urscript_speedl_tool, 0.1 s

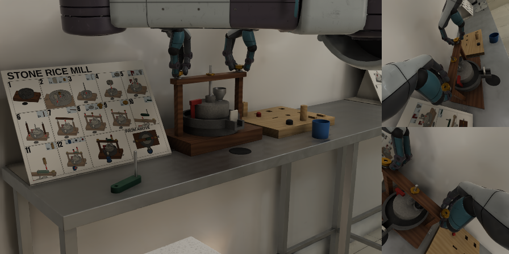R 161 180 1543, 1 100 1, -77 0 64, 29, tips 20 33 153, 34 83 155, 8 83 154. L -37 175 1386, 0 100 0, -32 0 -95, 28, tips 22 -34 153, 33 -84 155, 9 -81 154. Base. Camera 419, 0 25 97, 100 0 0

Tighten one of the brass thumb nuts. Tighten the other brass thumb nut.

speedl(in_tool([0.000, 0.000, 0.000, 0.01, -0.01, -1.23]), a=5) # right
rq_move(191) # right
set_thumb([0.000, 0.000, 0.000]) # right
set_index([0.000, 0.000, 0.000]) # right
set_middle([0.010, -0.004, 0.000]) # right
speedl(in_tool([0.000, 0.000, 0.000, -0.03, -0.01, -1.22]), a=5) # left
rq_move(193) # left
set_thumb([0.000, 0.000, 0.000]) # left
set_index([0.000, 0.000, 0.000]) # left
set_middle([0.000, 0.000, 0.000]) # left
set_base([0.000, 0.000, 0.00])
